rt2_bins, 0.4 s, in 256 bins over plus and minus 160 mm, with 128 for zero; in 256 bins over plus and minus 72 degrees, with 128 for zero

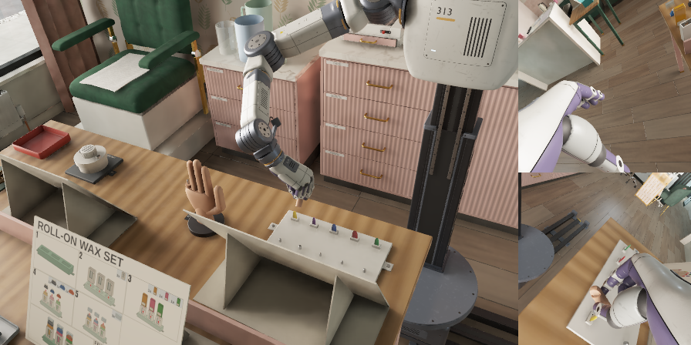R 447 -285 86, -7 0 -100, -13 99 0, 2, tips 15 36 124, 16 61 125, 6 45 63, -10 43 56, -22 42 51. L 450 250 431, 0 0 -100, -94 -34 0, 96, tips 15 12 123, 21 -106 124, 4 -106 125, -13 -107 122, -28 -104 102. Base. Camera 1269 137 913, -65 -43 -62, -50 86 -8

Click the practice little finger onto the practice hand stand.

0 120 99 125 124 164 84 255 127 122 130 127 133 130 128 128 127 128 129 128 128 128 128 128 128 128 128 128 128 0 128 128 128 128 128 128 128 128 128 128 128 128 128 128 128 128 128 128
